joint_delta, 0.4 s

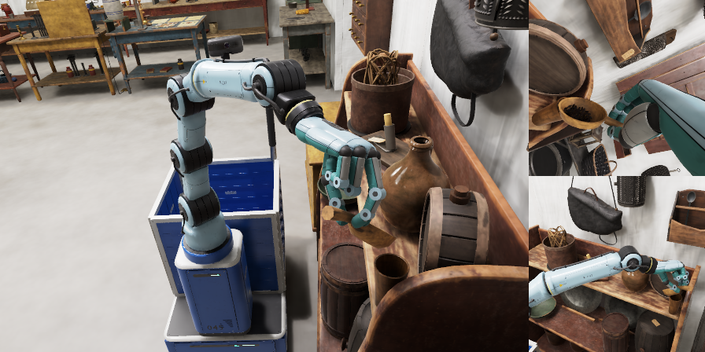R joints -37 10 4 65 -7 39 -25, 877 438 225, 58 -3 -82, 49 81 32, 10, tips 18 41 147, 28 70 149, 7 70 149, -12 51 67, -26 50 60. Camera 1336 350 604, -84 -8 -54, -3 100 -9

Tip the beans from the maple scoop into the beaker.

R516567482425546532396490t502523491i498488495m499488495r500500500l501499501
